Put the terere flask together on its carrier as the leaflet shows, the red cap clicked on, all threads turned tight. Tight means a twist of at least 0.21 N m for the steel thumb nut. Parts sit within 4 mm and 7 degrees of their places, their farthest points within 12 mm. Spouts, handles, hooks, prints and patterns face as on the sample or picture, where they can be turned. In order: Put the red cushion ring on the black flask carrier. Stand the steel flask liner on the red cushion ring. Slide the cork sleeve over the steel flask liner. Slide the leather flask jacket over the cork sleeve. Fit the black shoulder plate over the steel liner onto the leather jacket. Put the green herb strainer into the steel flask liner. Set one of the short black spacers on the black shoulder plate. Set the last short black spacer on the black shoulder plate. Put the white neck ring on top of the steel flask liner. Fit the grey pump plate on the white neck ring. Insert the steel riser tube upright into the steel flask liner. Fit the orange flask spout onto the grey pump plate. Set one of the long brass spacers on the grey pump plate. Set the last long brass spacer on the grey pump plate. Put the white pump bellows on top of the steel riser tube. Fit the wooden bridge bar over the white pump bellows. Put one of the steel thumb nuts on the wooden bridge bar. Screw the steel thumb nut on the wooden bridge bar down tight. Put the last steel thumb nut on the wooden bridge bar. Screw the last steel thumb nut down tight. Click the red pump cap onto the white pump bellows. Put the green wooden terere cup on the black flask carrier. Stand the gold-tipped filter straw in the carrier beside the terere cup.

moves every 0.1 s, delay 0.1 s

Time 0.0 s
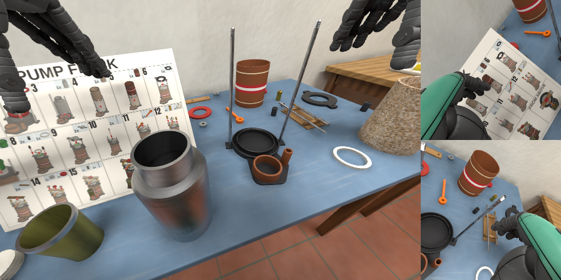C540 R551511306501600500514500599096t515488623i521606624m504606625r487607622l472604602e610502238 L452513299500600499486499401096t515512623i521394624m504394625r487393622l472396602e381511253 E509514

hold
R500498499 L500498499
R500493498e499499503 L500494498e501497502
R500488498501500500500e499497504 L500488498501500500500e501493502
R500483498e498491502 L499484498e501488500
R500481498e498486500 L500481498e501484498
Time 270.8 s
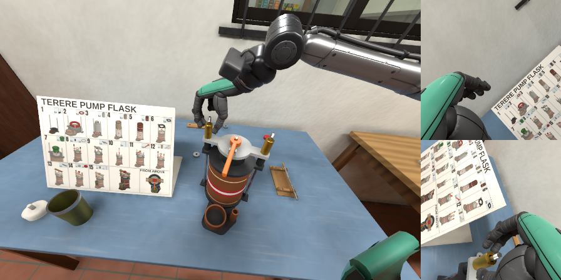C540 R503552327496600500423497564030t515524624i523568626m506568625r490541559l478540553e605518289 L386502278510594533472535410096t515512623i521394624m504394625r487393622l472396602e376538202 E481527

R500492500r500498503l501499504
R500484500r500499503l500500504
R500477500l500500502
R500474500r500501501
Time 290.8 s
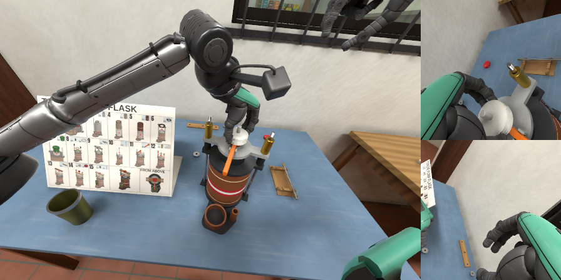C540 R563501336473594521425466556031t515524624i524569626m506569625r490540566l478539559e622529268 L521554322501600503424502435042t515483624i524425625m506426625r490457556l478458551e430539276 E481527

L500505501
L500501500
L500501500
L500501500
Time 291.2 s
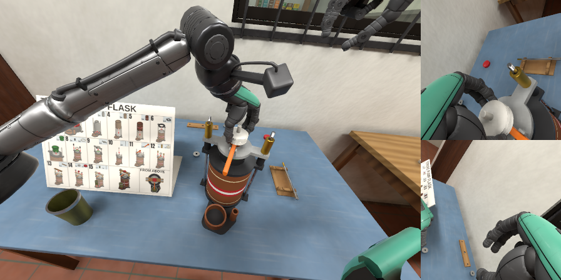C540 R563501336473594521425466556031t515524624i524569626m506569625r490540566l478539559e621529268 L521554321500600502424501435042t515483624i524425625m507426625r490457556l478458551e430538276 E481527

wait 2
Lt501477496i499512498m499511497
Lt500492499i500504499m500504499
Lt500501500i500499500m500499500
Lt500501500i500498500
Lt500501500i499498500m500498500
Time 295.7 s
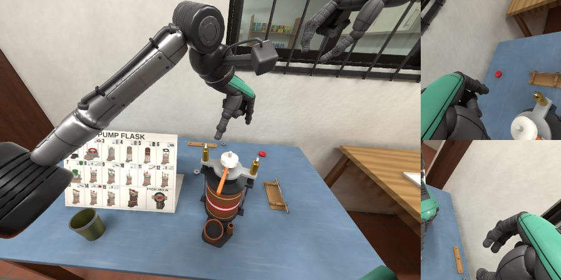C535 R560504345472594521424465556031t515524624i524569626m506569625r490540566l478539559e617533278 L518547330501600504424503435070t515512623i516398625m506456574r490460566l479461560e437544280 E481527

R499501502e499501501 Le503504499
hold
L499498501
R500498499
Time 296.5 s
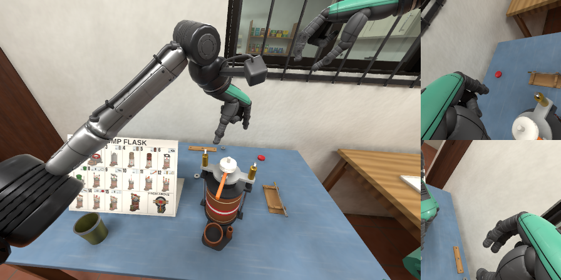C534 R559506347473594520424466556031t515524624i524569626m506569625r490540566l478539559e617534280 L517549332500600503424502435070t515512623i516398625m506456574r490460566l479461560e438548280 E481527

B500501493
B499502486
B498502479
B498503473
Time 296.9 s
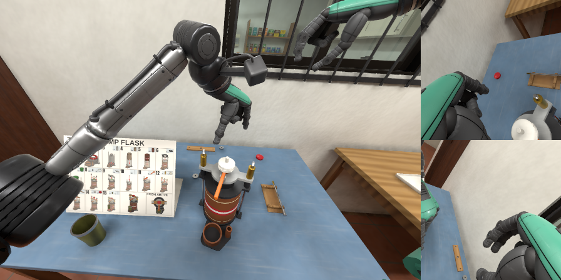C534 R559506347473594520424466556031t515524624i524569626m506569625r490540566l478539559e617534279 L517549332500600503424502435070t515512623i516398625m506456574r490460566l479461560e438547280 E481527

B498504466
B498505459
B498506453
B498506447
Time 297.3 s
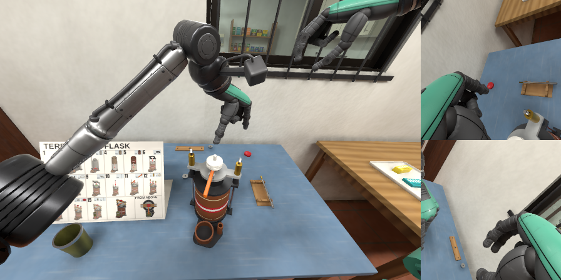C534 R559506347473594520424466556031t515524624i524569626m506569625r490540566l478539559e617534280 L517549332500600503424502435070t515512623i516398625m506456574r490460566l479461560e438547280 E481527

B497507441
B496507436
B496508432
B496509428
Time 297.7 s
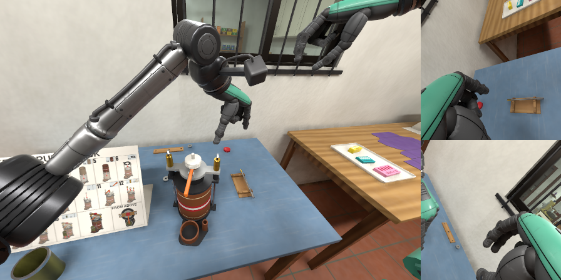C534 R559506347473594520424466556031t515524624i524569626m506569625r490540566l478539559e617534279 L517549332500600503424502435070t515512623i516398625m506456574r490460566l479461560e438547280 E481527

B496510424
B496510421
B496509418
B496510416
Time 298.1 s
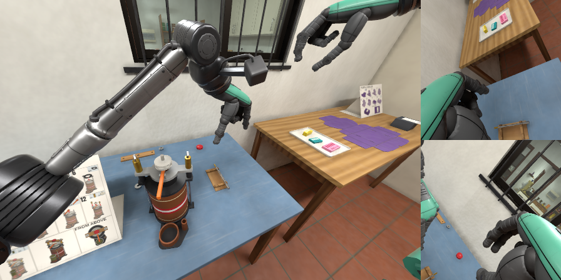C534 R559506347472594520424466556031t515524624i524569626m506569625r490540566l478539559e617534280 L517549332500600503424502435070t515512623i516398625m506456574r490460566l479461560e438547280 E481527

B496510414
B496511413
B496510413
B495510413
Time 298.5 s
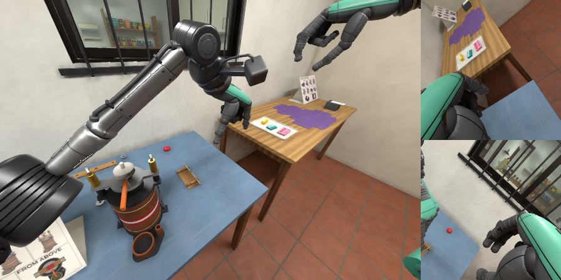C534 R559506347472594520424466556031t515524624i524569626m506569625r490540566l478539559e617534280 L517549332500600503424502435070t515512623i516398625m506456574r490460566l479461560e437547280 E481527

B495510414
B496510415
B496510417
B496510420
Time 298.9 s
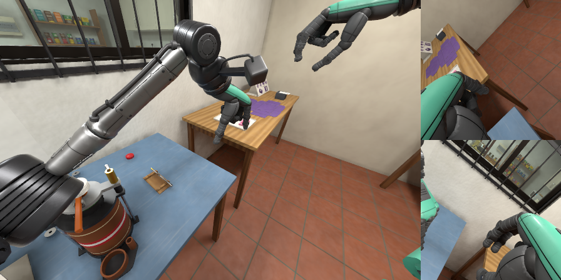C534 R559506347472594520424466556031t515524624i524569626m506569625r490540566l478539559e616534280 L517549332500600503424502435070t515512623i516398625m506456574r490460566l479461560e437547280 E481527

B496510423
B496509426
B496508430
B497507435
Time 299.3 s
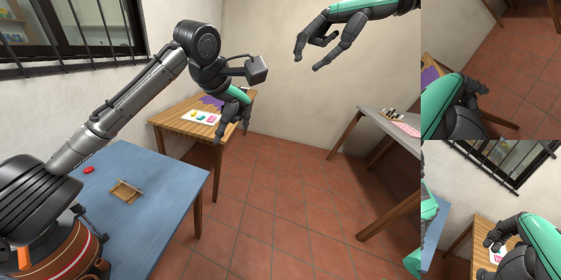C534 R559506347472594520424466556031t515524624i524569626m506569625r490540566l478539559e617534280 L517549332500600503424502435070t515512623i516398625m506456574r490460566l479461560e438547280 E481527

B497507440
B497507445
B497506450
B498505456
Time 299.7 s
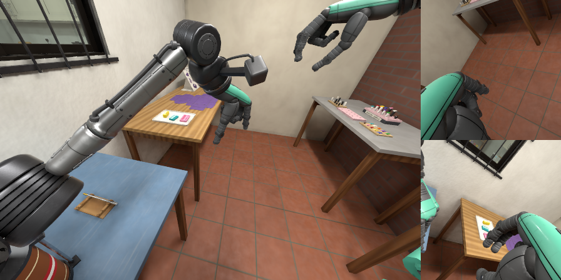C534 R559506347472594520424466556031t515524624i524569626m506569625r490540566l478539559e617534280 L517549332500600503424502435070t515512623i516398625m506456574r490460566l479461560e437547280 E481527

B498504463
B498504470
B499503477
B499502483
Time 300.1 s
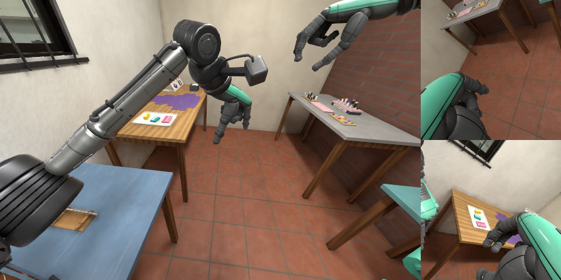C534 R559506347472594520424466556031t515524624i524569626m506569625r490540566l478539559e617534280 L517549332500600503424502435070t515512623i516398625m506456574r490460566l479461560e437547280 E481527

B499501490
hold
hold
hold
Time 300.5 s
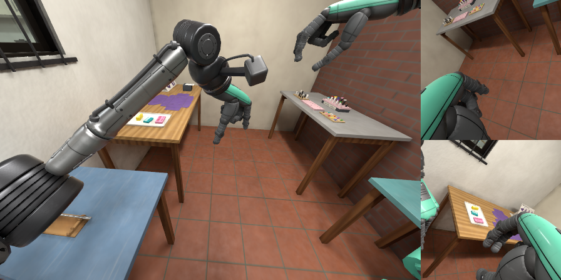C534 R559506347472594520424466556031t515524624i524569626m506569625r490540566l478539559e617534280 L517549332500600503424502435070t515512623i516398625m506456574r490460566l479461560e437547280 E481527

hold
hold
hold
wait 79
L490500495500497500500t500493501i499503500e487498498
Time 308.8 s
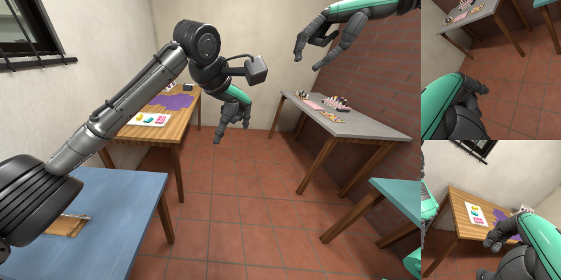C534 R559506347473594520424466556031t515524624i524569626m506569625r490540566l478539559e617534280 L517549332500600503424502435070t515512623i516398625m506456574r490460566l479461560e438547280 E481527

L477500489500494500500t500487501i499509500e472497495
L460499482500490500500t500486500i500510500e457497489
L449499476500487500500t500489495i500507498e448497483
L442499472499486500500t500489489i500509490e447500477
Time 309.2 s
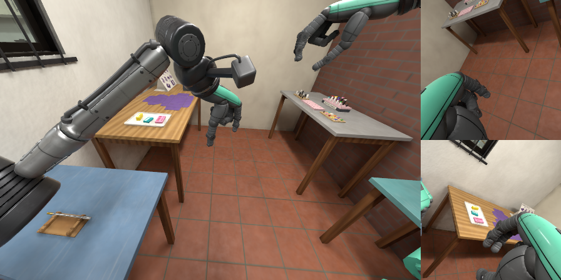C534 R559506347472594520424466556031t515524624i524569626m506569625r490540566l478539559e616534280 L508549328500600503430503429053t515500624i515408626m506456574r490460566l479461560e427547278 E481527

L440500471499485500500t501489484i501512482
L440499471499485500500t501490495i500507497l500500499
L440500471499484500500t499501500i500498499l500499500
L440500472499484500500t500500496i501501495
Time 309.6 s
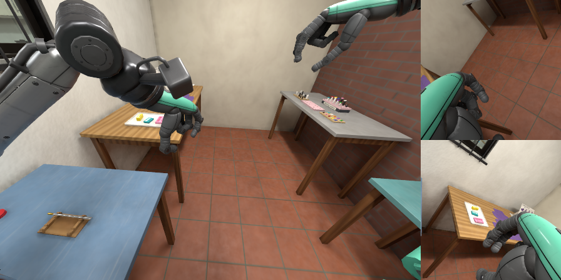C534 R559506347472594520424466556031t515524624i524569626m506569625r490540566l478539559e617534280 L484550316500600503447503415032t516485611i515421613m506456574r490460566l479461560e406549267 E481527

L439500473498484501500t500496497i501507495m500500499r500500499l500500499
L439500473498485501500t500501498i500499498m500501500r500500501l500501500
L439499473499485500500t499500501i499500500r500500501
L439499473499484500500t500494499i501506497m500500498r500500498l501500499
